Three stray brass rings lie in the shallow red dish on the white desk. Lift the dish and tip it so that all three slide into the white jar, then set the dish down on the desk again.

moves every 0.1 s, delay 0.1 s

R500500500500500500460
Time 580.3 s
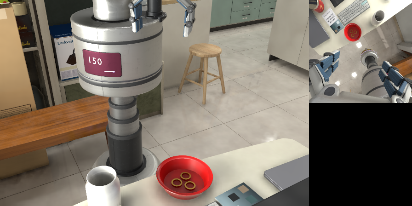C529 R505557443500600500404500530120e476445504

R504507500500497502460
R511519500499493504460
R518531500498488506460
R521538500497485508460
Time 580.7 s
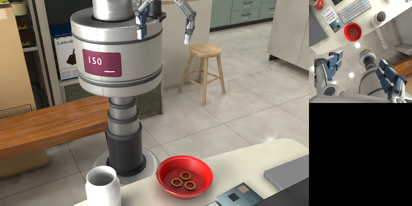C529 R507561443496600499403497524103e478446502

R522541500497484509460
R524542500497483509460
R524542499498483508460
R523543499497483508466
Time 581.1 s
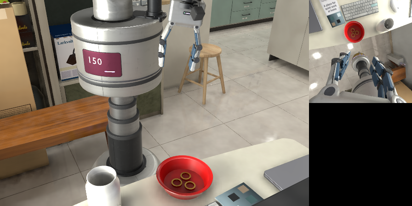C529 R516578443485599493401485501065e491453493

R521542499497484508500
R522542498497483508500
R521543498497483508500
R521543497497483508500
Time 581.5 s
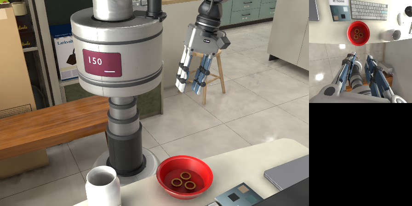C529 R525596442475596485406472479036e506465486

R520544497497483509500
R519543497497484509500
R518545496497483509500
R516544495497483508500
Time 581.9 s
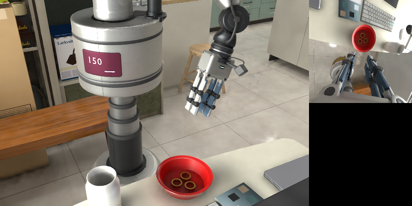C529 R533614441467591476418460459036e521482483

R514546493497483508500
R511546492497483508500
R506543490497484508500
R501537489498486507500
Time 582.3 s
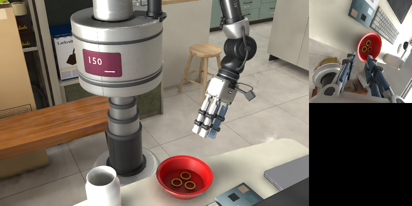C529 R539632439464586464435449443036e532501482

R498524491498491504500
R498511495
hold
R500499500500499500500
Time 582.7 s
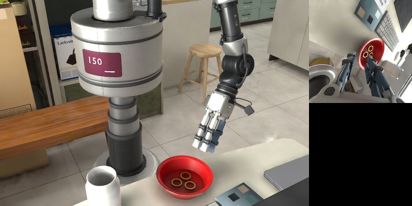C529 R538641436463583459444445438036e535512481

hold
R500500500500500500500
R499502498
R495510494
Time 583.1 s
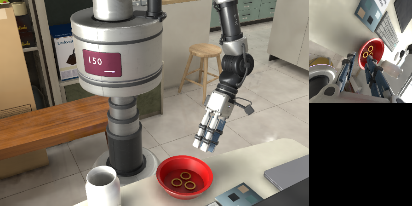C529 R538641436463583458445445438036e535512482

R492519490
R490525488
R489525487
R491519490
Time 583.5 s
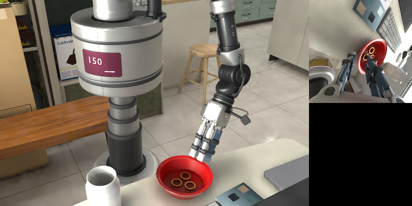C529 R535649432463583459445445438036e534518478

R494513493
hold
hold
hold
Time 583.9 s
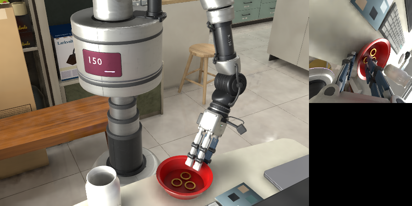C529 R533653429463583459445445438036e532524476

R500500500500500500464
hold
hold
hold
hold
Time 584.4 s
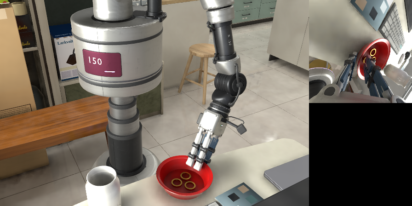C529 R533653429463583459445445438024e532524476

hold
hold
hold
hold
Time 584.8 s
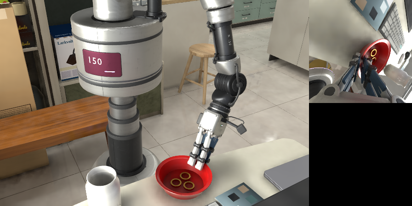C529 R533653429463583459445445438010e532524476

hold
R500489500
R499476499501501499500
R499462494505505498500
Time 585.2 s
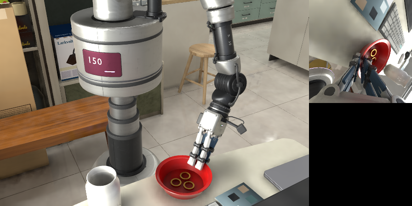C529 R533652429463583459445445438009e532523476

R497457491509510497500
R497459487511514495500
R497463486511515494500
R495467485511515493500
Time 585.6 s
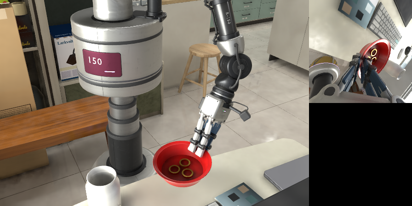C529 R532636426463589471435454440009e526508472

R494469484511515492500
R491471483511515491500
R490471481510515491500
R487473481510515490500
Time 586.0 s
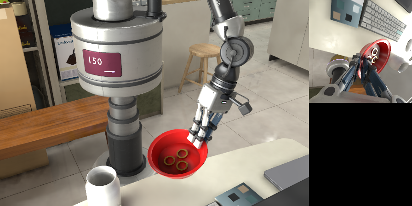C529 R529623420470595493419470449009e516499466

R486474480509515490500
R484475479508515490500
R483476479508514490500
R481479479507514489500
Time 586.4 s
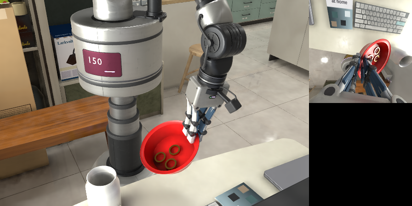C529 R524612412484598510407488465009e504495460

R479479478506515488500
R477481478506515488500
R476482479505515488500
R475484479505515488500
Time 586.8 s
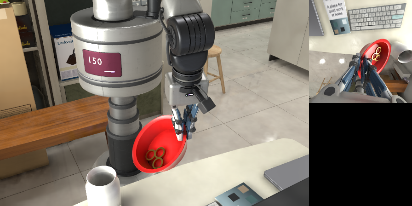C529 R516604404503598520401507484009e491494454

R475485480504515488500
R474487480503515487500
R473490481502514487500
R472491481502514487500
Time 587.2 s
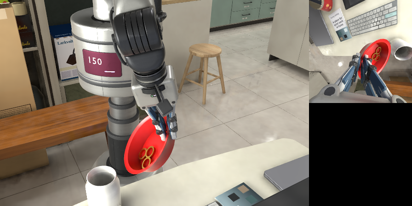C529 R505598395525594523403525506009e477495450

R472492482502515487500
R472493483501515487500
R472495484500515487500
R474497486499513489500
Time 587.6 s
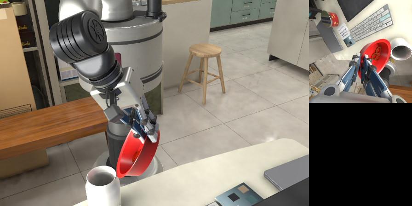C529 R494594388547587518413542526009e464498448

R479499490499511491500
R488500494499506495500
hold
R500499500500500500500
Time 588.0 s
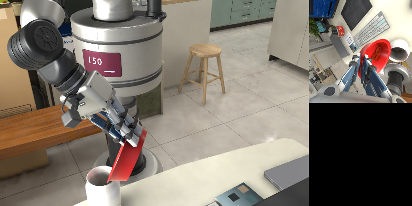C529 R485594384560580509424553538009e454499448

hold
hold
R500500500
R499501500500500499500
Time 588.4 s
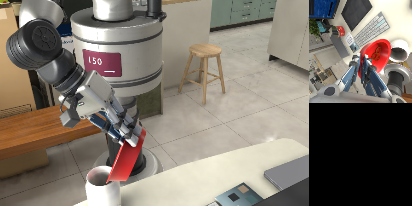C529 R485593384560580508424553538009e454499448

R493501502499501495500
R485502503498501489500
R479501504498501486500
R478501504498500485500
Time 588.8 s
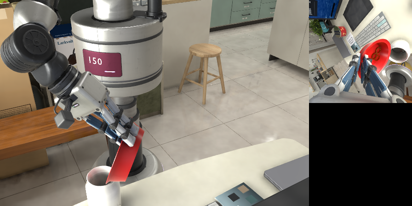C529 R483594384565575507428559537009e451500448

R482499503498500487500
R486499503498500489500
R487498502498500490500
R488499502499500490500
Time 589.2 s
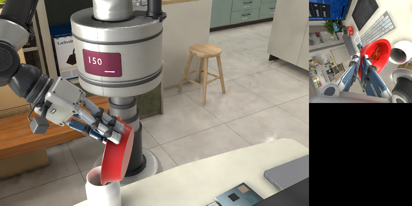C529 R475594386578562504440572536009e442507448

R487499502499500490500
R488499502499500491500
R488500502498500491500
R489500502499500491500
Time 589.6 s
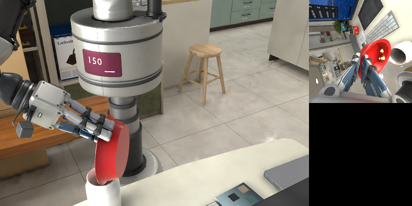C529 R470593387586551504451580534009e436513448

hold
R497500500
hold
hold
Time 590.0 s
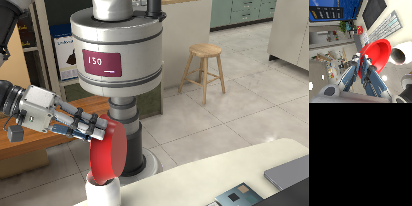C529 R467593387590544503457584533009e433518448

hold
R510497502500496504500
R521495505501492510500
R536493510501486517500
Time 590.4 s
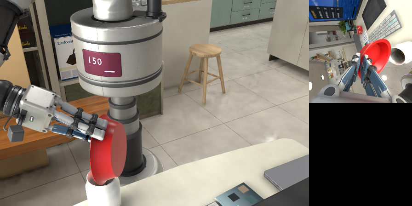C529 R468593387589546504455583533009e434517448

R544494514500483522500
R549496517499480524500
R550499519498480525500
R549504522496480525500
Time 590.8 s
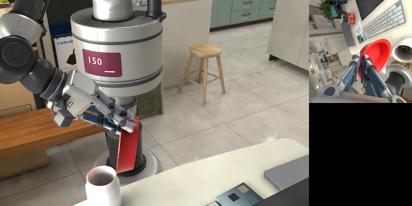C529 R484591392570568522428567520009e450504447

R547507524494481524500
R545510526493481523500
R543514526491481523500
R541519527490480522500
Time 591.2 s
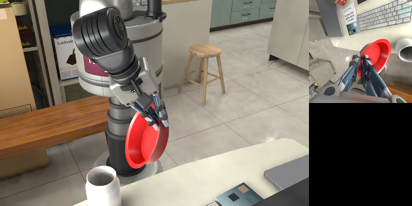C529 R504594402535588531408539493009e473493451

R538523527488480521500
R534527528486480521500
R531531528485481520500
R527536527484481519500
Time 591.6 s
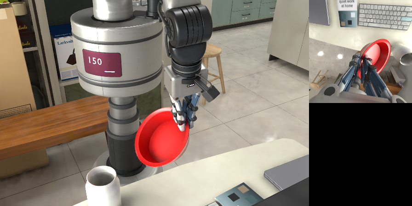C529 R519603412498598520407506463009e495489458

R523541525483481517500
R518545523482481516500
R514549521481481514500
R509551518481482512500
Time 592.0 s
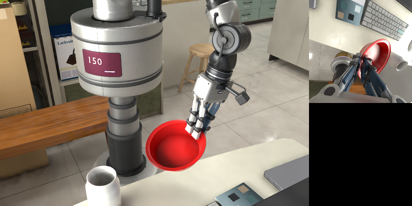C529 R529619422472596493423473443009e514494468

R506552515482484510500
R504550511486488507500
R503547507491493504500
R501538502496497502500
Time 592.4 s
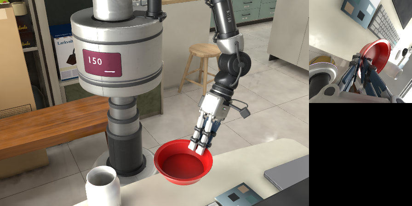C529 R533640429463586464442448437009e529510475

R499529500498499501500
R499519500
R499511500
hold
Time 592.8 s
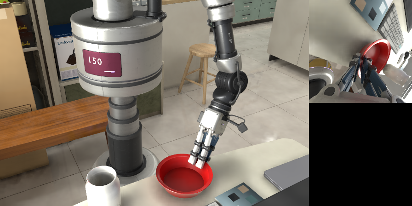C529 R533652430463583459445445437009e532523476

R499501500
hold
hold
hold
R500501500500500499527
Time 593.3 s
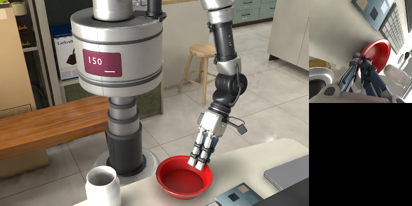C529 R533653429463583459445444437009e532524476

hold
hold
hold
hold
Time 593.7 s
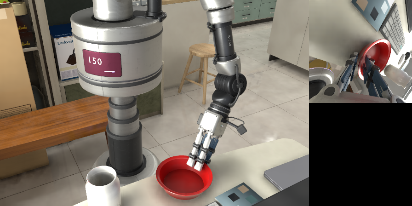C529 R533654429463583459445445437027e532524476

hold
R500498500
R504490504
R508479509
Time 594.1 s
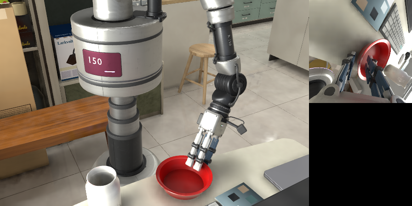C529 R533653430463583459445445437036e532524476

R512466513
R512458515
R512453513
R510453511
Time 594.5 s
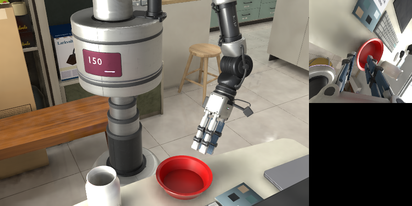C529 R538639435464583458445445437036e534512480

R507456507
R504464505501501501500
R501479502
hold
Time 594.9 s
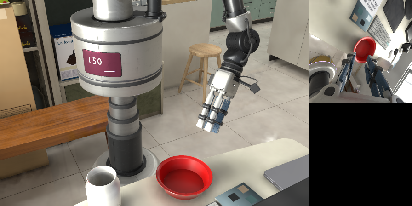C529 R540623438463584459445445437036e532497485

R500500500
hold
hold
hold
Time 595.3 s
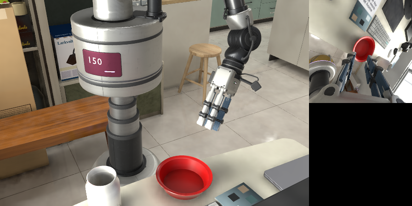C529 R540622438463583459445445437036e532496486

hold
hold
hold
hold
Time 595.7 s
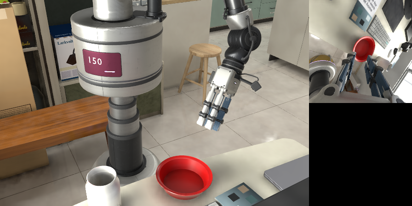C529 R540622438463583459445445437036e532496486

hold
hold
hold
hold
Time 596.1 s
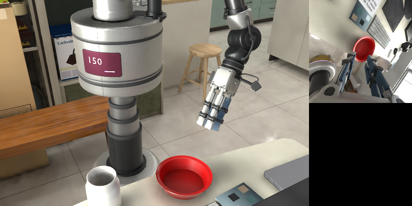C529 R540622438463583459445445437036e532496486

done
